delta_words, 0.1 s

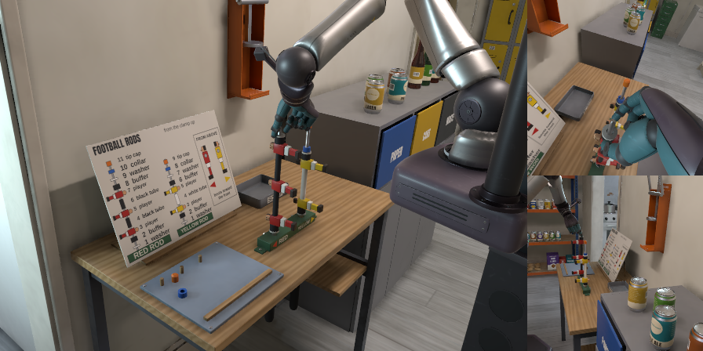R 57 344 1043, -34 90 27, 62 0 79, 19, tips 15 23 124, 15 71 126, 6 43 73, -10 40 63, -21 39 58. Base. Camera 652, 2 41 91, 100 -4 0

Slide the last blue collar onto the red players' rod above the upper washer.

R right 10 up 16 near 13 ccw 1 close 1t500500500i500500500m500500501r500500502l501499501 B500500500
